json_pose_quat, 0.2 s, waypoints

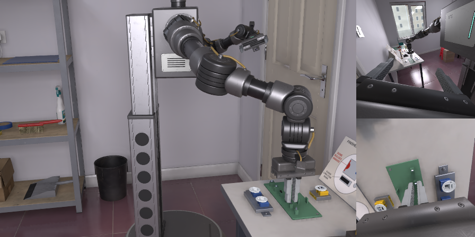R 396 -671 38, 0 0 -100, -98 -20 0, 10. L 395 202 379, -13 -99 -7, -92 15 -36, 110. Base. Camera 135 -1702 588, -6 96 -29, 100 5 -3
{"right": {"position": [0.396, -0.671, 0.038], "rotation": [0.001, 0.775, -0.632, 0.000], "gripper": 0.010}, "left": {"position": [0.395, 0.202, 0.379], "rotation": [0.422, 0.372, -0.630, 0.536], "gripper": 0.110}, "base": [0.000, 0.000, 0.000]}

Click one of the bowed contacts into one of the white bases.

{"right": {"position": [0.396, -0.670, 0.038], "rotation": [0.002, 0.777, -0.630, -0.001], "gripper": 0.000}, "left": {"position": [0.394, 0.201, 0.379]}}
